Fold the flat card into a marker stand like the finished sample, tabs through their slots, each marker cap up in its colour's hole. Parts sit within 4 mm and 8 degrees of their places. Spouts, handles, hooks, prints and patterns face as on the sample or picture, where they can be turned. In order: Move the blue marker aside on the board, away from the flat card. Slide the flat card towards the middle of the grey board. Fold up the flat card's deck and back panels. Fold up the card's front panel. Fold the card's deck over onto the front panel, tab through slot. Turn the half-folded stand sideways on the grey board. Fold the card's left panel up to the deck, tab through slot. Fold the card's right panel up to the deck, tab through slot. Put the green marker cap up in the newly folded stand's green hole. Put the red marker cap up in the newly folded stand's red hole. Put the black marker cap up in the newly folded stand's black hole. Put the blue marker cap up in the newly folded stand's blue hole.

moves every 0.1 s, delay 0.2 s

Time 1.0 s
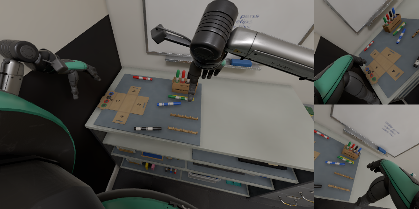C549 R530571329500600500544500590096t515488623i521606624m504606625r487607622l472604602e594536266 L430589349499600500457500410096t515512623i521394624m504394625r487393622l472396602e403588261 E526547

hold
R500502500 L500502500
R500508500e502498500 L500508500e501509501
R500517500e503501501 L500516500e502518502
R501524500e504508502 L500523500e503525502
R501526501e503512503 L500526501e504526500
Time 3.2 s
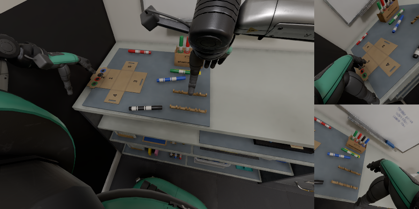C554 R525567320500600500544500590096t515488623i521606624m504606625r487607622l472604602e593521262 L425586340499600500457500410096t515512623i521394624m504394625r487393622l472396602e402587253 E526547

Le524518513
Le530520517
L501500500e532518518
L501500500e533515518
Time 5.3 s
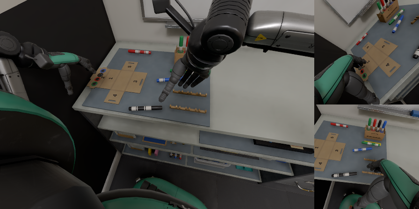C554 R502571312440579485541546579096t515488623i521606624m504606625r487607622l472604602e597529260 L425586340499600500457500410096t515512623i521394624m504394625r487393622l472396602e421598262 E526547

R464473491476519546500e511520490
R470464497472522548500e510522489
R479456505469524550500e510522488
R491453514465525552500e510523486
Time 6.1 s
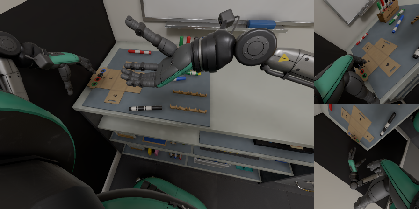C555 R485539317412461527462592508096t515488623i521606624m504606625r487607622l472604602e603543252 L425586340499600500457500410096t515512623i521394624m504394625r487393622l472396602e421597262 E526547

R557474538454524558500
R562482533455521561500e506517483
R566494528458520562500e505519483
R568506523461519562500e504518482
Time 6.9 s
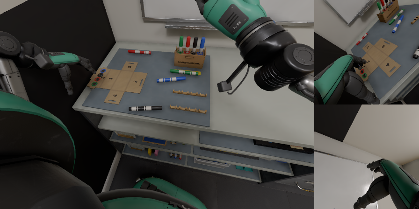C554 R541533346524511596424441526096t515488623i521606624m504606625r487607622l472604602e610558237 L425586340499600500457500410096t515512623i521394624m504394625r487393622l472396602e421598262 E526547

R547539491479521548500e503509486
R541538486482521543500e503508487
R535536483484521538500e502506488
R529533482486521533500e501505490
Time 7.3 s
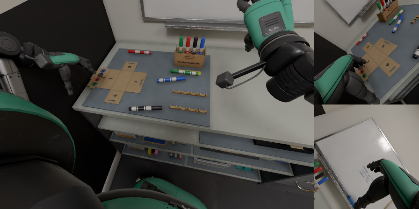C555 R559549343526554580481422559096t515488623i521606624m504606625r487607622l472604602e611561232 L425586340499600500457500410096t515512623i521394624m504394625r487393622l472396602e421597262 E526547

R524529482489519528500e501503492
R519526482490517523500e501504493
R515520484492515518500e501503495
R511515487494512513500e500501496
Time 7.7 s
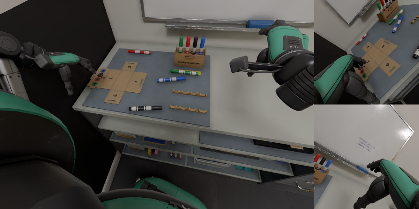C554 R570563335515577562533437571096t515488623i521606624m504606625r487607622l472604602e612563227 L425586340499600500457500410096t515512623i521394624m504394625r487393622l472396602e421597262 E526547

R508511490496508508500e500501497
R504506494497505505500e500500499
Re500501500
R500499500
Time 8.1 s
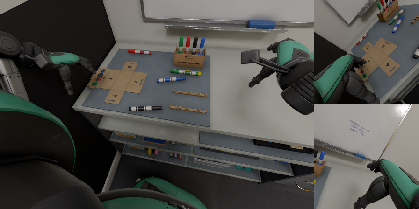C554 R574570329509584553554451568096t515488623i521606624m504606625r487607622l472604602e612564225 L425586340499600500457500410096t515512623i521394624m504394625r487393622l472396602e421598262 E526547

hold
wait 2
Re493513499
Re484528498
Re477535498
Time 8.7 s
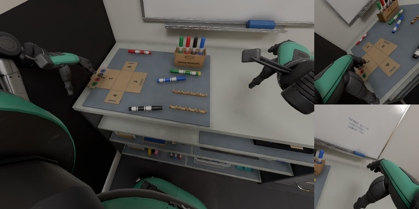C554 R575570329509585553555452568096t515488623i521606624m504606625r487607622l472604602e612565225 L425586340499600500457500410096t515512623i521394624m504394625r487393622l472396602e421598262 E526547

Re473536498
Re470535499
Re466534499
Re462533500
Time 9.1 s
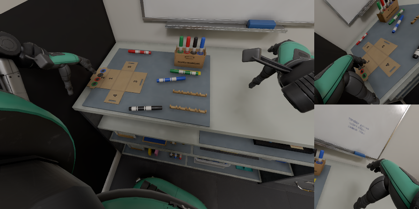C554 R574570329509585553554452569096t515488623i521606624m504606625r487607622l472604602e600581224 L425586340499600500457500410096t515512623i521394624m504394625r487393622l472396602e421598262 E526547

Re458530500
R499500500e455527501
Re459521502
R500500500
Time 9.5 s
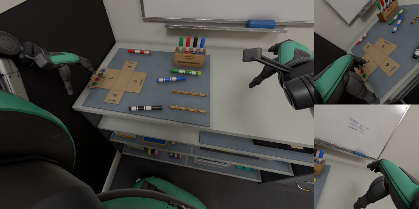C555 R574570329508585553554452569096t515488623i521606624m504606625r487607622l472604602e588591224 L425586340499600500457500410096t515512623i521394624m504394625r487393622l472396602e421598262 E526547

hold
hold
hold
hold
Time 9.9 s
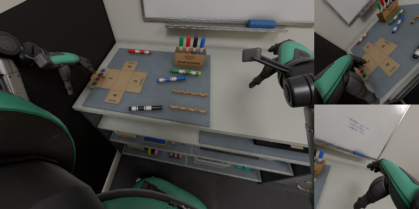C555 R575570329509584553554452569096t515488623i521606624m504606625r487607622l472604602e578596224 L425586340499600500457500410096t515512623i521394624m504394625r487393622l472396602e421598262 E526547

L506499502e494497499
L514497504500501500500e486494498
L528495508500502500500e477488501
L539494512500503500500e472482507
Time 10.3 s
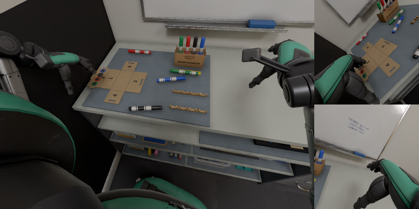C555 R575570329509584553554451568096t515488623i521606624m504606625r487607622l472604602e578596224 L426586340499600500457500410096t515512623i521394624m504394625r487393622l472396602e420597262 E526547

L545493514500503500500e480484516
L547492514500503499500e493489525
L550492515500503499500
L551491515501503499500
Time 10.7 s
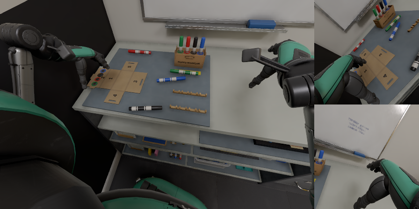C554 R575570329509584553554451568096t515488623i521606624m504606625r487607622l472604602e578596224 L441584345499600499454499411096t515512623i521394624m504394625r487393622l472396602e410591266 E526547

L550491515501503499500
L548491514501503499500
L547491514501503499500
L548491515501503499500
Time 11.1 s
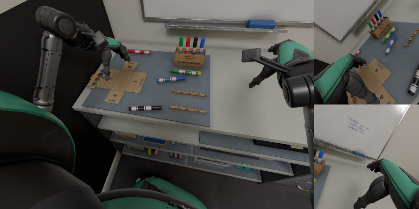C554 R574570329509584553554451568096t515488623i521606624m504606625r487607622l472604602e578596224 L463580352499600499450499414096t515512623i521394624m504394625r487393622l472396602e413586283 E526547

L550491515501503499500
L551491515500503499500
L550491515500503500500
L549491515501503500500
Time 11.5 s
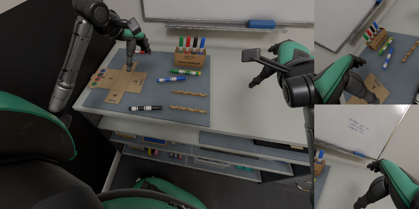C554 R574570329509584553554451568096t515488623i521606624m504606625r487607622l472604602e578596224 L483577358499600500446499416096t515512623i521394624m504394625r487393622l472396602e424582297 E526547

L550490515501504499500
L552490515501504499500
L551490514501503499500
L549491514501503499500
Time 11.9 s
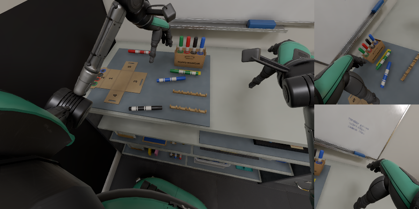C554 R574570329509584553554451568096t515488623i521606624m504606625r487607622l472604602e578596224 L504574364499600499442499418096t515512623i521394624m504394625r487393622l472396602e439577308 E526547

L548491514501503499500
L546491513501503500500
L535493509
L522495506501502499500
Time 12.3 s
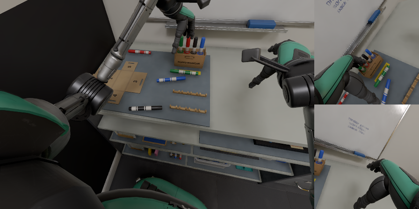C554 R574570329509584553554451568096t515488623i521606624m504606625r487607622l472604602e578596224 L524571371500600499439499421096t515512623i521394624m504394625r487393622l472396602e455570313 E526547

L510497503501501499500
L504498501
hold
hold
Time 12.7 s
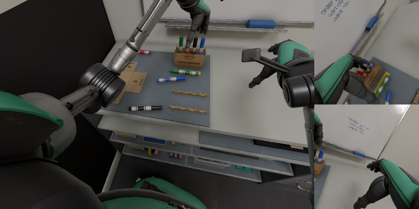C554 R574570329509584553554451568096t515488623i521606624m504606625r487607622l472604602e578596224 L532570373500600499438499422096t515512623i521394624m504394625r487393622l472396602e460567314 E526547

E498499
E481493
E453481
E422469
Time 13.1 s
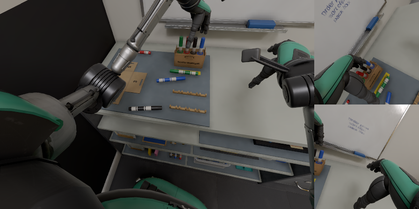C554 R574570329509584553554451569096t515488623i521606624m504606625r487607622l472604602e578596224 L531570373500600500438500421096t515512623i521394624m504394625r487393622l472396602e459568314 E526547

E405462
E408463
E434473
hold
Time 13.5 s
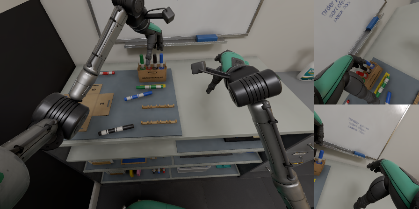C547 R535572347490584553527451583096t515488623i521606624m504606625r487607622l472604602e575599249 L480572373500600500469500405096t515512623i521394624m504394625r487393622l472396602e433570293 E505539

hold
hold
hold
hold
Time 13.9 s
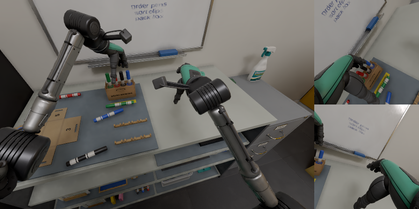C544 R520574349483584551516451586096t515488623i521606624m504606625r487607622l472604602e571600258 L461574368500600500481500402096t515512623i521394624m504394625r487393622l472396602e425571283 E498536

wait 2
B500499504
B500497514
B500495527
B500493540
B500491551
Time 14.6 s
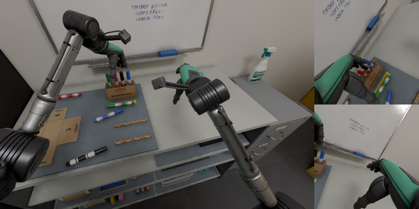C544 R519574349483584551516451586096t515488623i521606624m504606625r487607622l472604602e571600258 L461574368500600500481500402096t515512623i521394624m504394625r487393622l472396602e425571283 E498536

B501489561
B501487568
B501486574
B501485578
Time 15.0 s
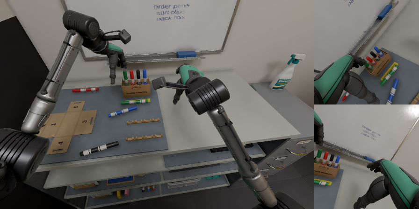C544 R519573349483584551516451586096t515488623i521606624m504606625r487607622l472604602e571600258 L461574368500600500481500402096t515512623i521394624m504394625r487393622l472396602e425571283 E498536

B501485579
B501486578
B501487574
B501487569
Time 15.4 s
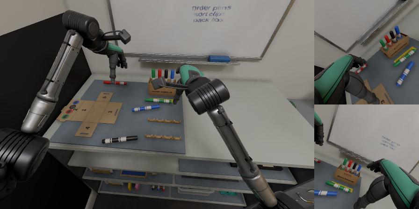C544 R519574349483584551516451586096t515488623i521606624m504606625r487607622l472604602e571600258 L461574368500600500481500402096t515512623i521394624m504394625r487393622l472396602e425571283 E498536

B501488561
B500490551
B500493539
B500495527
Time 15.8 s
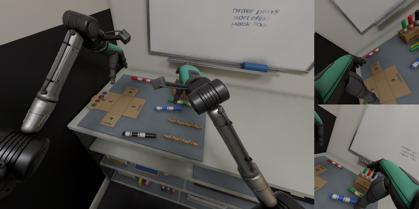C544 R519574349483584551516451586096t515488623i521606624m504606625r487607622l472604602e571600258 L461574368500600500481500402096t515512623i521394624m504394625r487393622l472396602e425571283 E498536

B500498515
R500500500
hold
hold
